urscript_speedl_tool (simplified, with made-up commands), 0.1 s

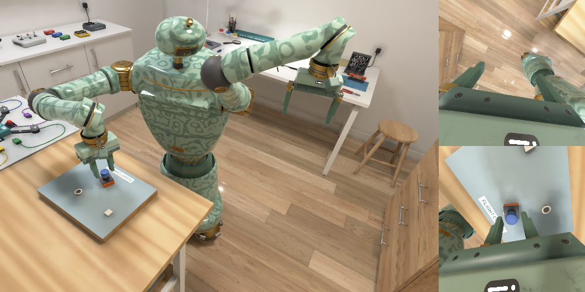R -311 611 590, 0 100 -1, -69 0 -72, 38. L 279 366 623, 0 100 0, -97 0 26, 110. Base. Camera 694, 6 63 78, 100 -9 0

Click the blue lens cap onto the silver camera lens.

right: speedl(in_tool([0.000, 0.000, 0.000, 0.00, 0.00, 0.00]), a=5)
right: rq_move(218)
left: speedl(in_tool([0.000, 0.000, 0.000, 0.00, 0.00, 0.00]), a=5)
left: rq_move(0)
set_base([0.000, 0.000, 0.00])
